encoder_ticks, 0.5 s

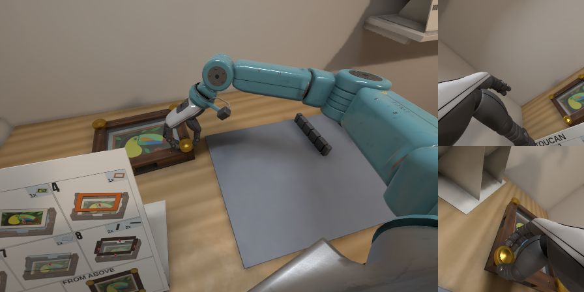R joints 87 43 -76 98 91 -60 -16, 536 -114 71, -4 0 -100, 38 93 -1, 36, tips 16 20 124, 24 71 125, 7 71 125. L joints 22 139 51 116 117 -72 59, 387 190 483, 31 0 -95, -95 0 -31, 96, tips 15 12 123, 21 -106 124, 4 -106 125. Torso joints 209. Base. Head -28 49. Camera 179 -37 459, 58 -31 -75, -47 -88 0
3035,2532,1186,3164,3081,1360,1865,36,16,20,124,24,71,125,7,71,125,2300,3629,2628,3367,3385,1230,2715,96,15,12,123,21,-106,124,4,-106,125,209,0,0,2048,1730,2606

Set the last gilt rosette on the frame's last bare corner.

3049,2530,1193,3161,3094,1341,1869,21,18,34,121,23,63,124,7,66,123,2300,3629,2628,3367,3385,1230,2715,96,15,12,123,21,-106,124,4,-106,125,209,0,0,2048,1730,2605
